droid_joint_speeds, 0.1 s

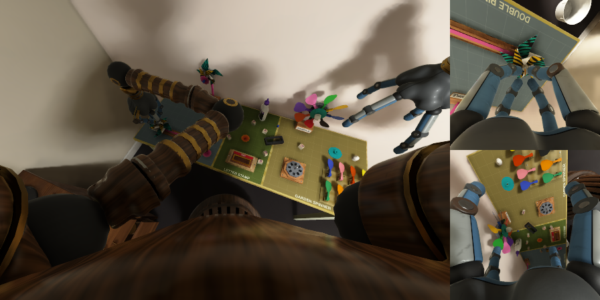R joints 106 95 -73 132 105 -99 -67, 376 -530 359, 0 1 -100, -8 100 1, 195, tips 0 -110 179, 110 0 179, 0 110 179, -110 0 179. L joints -45 71 93 115 -67 -94 -115, 613 348 113, 8 1 -100, -70 72 -4, 23, tips 0 21 179, 21 0 179, 0 -21 178, -21 0 179. Torso joints 272. Camera 96 -7 763, 43 -2 -90, -5 -100 0

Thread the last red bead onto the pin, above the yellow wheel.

[0.00, 0.00, 0.00, 0.00, 0.00, 0.00, 0.00, 0.00, 0.000, 0.000, 0.000, 0.000, 0.000, 0.000, 0.000, 0.000, 0.000, 0.000, 0.000, 0.000, 0.00, 0.00, 0.00, 0.00, 0.00, 0.00, 0.00, 0.88, 0.000, 0.000, 0.000, 0.000, 0.000, 0.000, 0.000, 0.000, 0.000, 0.000, 0.000, 0.000, 0.000]
